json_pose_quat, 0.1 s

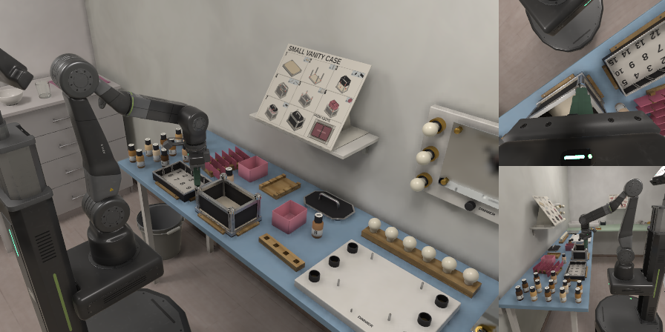R 348 -97 124, -1 0 -100, 51 86 0, 0. Base. Camera -386 -1127 908, 60 63 -50, 73 -69 0
{"arm": {"position": [0.348, -0.097, 0.124], "rotation": [0.003, -0.266, -0.964, 0.000], "gripper": 0.000}, "base": [0.000, 0.000, 0.000]}

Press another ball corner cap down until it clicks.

{"arm": {"position": [0.348, -0.097, 0.115], "rotation": [0.003, -0.270, -0.963, 0.000]}}
